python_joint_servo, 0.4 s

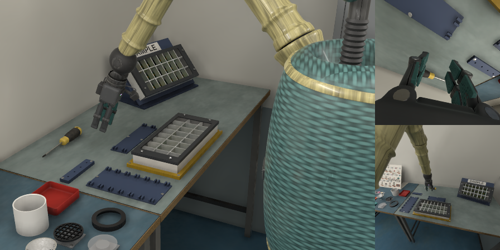R joints 143 19 -9 110 -11 -11 -11, 749 -420 99, 34 1 -94, -2 100 0, 50. Torso joints 594. Base. Camera 185 1008 790, 17 -89 -42, -98 -20 2
arm.servo_j([2.493, 0.333, -0.156, 1.921, -0.200, -0.196, -0.187])
arm.gripper.move(0.050)
torso.move(0.594)
base.move(0.000, 0.000, 0.000)

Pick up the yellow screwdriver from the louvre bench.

arm.servo_j([2.412, 0.623, 0.036, 1.680, -0.209, -0.451, -0.925])
